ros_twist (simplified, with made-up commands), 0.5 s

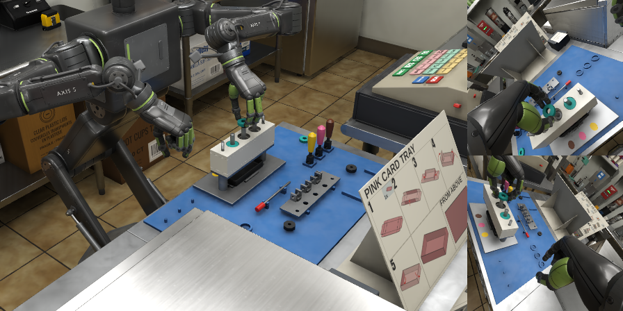R 429 -251 220, 0 0 -100, 82 57 0, 15, tips 15 26 124, 15 68 125, 6 44 74, -10 40 66, -22 39 60. L 432 3 195, 0 0 -100, -99 17 0, 24, tips 15 -27 124, 24 -66 125, 6 -65 125, -10 -43 56, -22 -42 51. Base. Camera 1179 -1021 908, -51 67 -55, 79 61 0

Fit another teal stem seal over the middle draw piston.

right_twist: {linear: {x: 0.000, y: 0.000, z: 0.000}, angular: {x: 0.00, y: 0.00, z: 0.00}}
right_gripper: {position: 0.015}
right_thumb: {thumb_x: 0.000, thumb_y: 0.000, thumb_z: 0.000}
right_index: {index_x: 0.000, index_y: 0.000, index_z: 0.000}
right_middle: {middle_x: 0.000, middle_y: 0.000, middle_z: 0.000}
right_ring: {ring_x: 0.000, ring_y: 0.000, ring_z: 0.000}
right_little: {little_x: 0.000, little_y: 0.000, little_z: 0.000}
left_twist: {linear: {x: -0.001, y: 0.003, z: -0.008}, angular: {x: -0.01, y: 0.04, z: -0.01}}
left_gripper: {position: 0.009}
left_thumb: {thumb_x: 0.000, thumb_y: 0.000, thumb_z: 0.000}
left_index: {index_x: 0.000, index_y: 0.000, index_z: 0.000}
left_middle: {middle_x: 0.000, middle_y: 0.000, middle_z: 0.000}
left_ring: {ring_x: 0.000, ring_y: 0.000, ring_z: 0.000}
left_little: {little_x: 0.000, little_y: 0.000, little_z: 0.000}
cmd_vel: {linear: {x: 0.000, y: 0.000}, angular: {z: 0.000}}
